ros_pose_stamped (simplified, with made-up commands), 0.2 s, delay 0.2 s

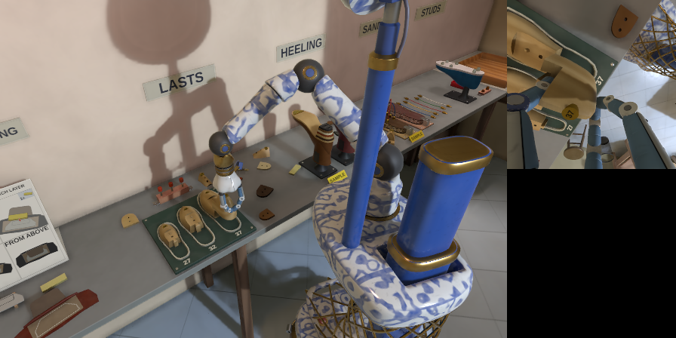R 222 446 125, -4 -2 -100, -95 -31 4, 42, tips 0 -66 147, 6 10 146, -5 9 146. Base. Camera -639 576 922, 78 -20 -59, -28 -96 -5
pose: {position: {x: 0.2225, y: 0.4464, z: 0.1252}, orientation: {x: 0.808, y: -0.589, z: -0.010, w: 0.019}}
gripper: {position: 0.0425}
thumb: {thumb_x: 0.0000, thumb_y: -0.0658, thumb_z: 0.1465}
index: {index_x: 0.0059, index_y: 0.0100, index_z: 0.1458}
middle: {middle_x: -0.0046, middle_y: 0.0092, middle_z: 0.1456}
base: {forward: 0.0000, left: 0.0000, turn_left: 0.000}

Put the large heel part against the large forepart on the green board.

pose: {position: {x: 0.2258, y: 0.4421, z: 0.1174}, orientation: {x: 0.811, y: -0.585, z: -0.011, w: 0.015}}
gripper: {position: 0.0450}
thumb: {thumb_x: 0.0000, thumb_y: -0.0440, thumb_z: 0.1475}
index: {index_x: -0.0229, index_y: -0.0061, index_z: 0.1219}
middle: {middle_x: 0.0225, middle_y: -0.0059, middle_z: 0.1226}
base: {forward: 0.0000, left: -0.0001, turn_left: 0.000}
